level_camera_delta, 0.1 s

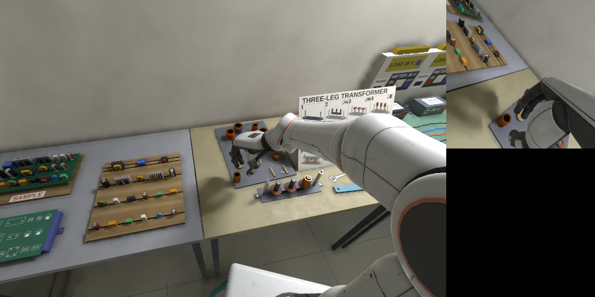R 81 609 475, 1 100 -1, -59 1 80, 36, tips 21 38 176, 34 95 178, 9 95 178, -14 57 94, -30 56 85. Base. Camera 711, 0 73 68, 100 0 0

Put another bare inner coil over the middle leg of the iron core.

R477508503501500501499t500500500m500499500r500500500l500500500
